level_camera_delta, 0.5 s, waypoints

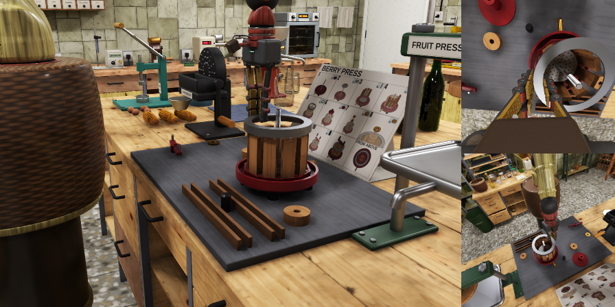R 72 224 1011, 0 100 1, 55 1 -83, 18. Base. Camera 1234, 0 31 95, 100 0 0

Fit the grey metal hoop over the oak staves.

R500500503499500500483 B500500500
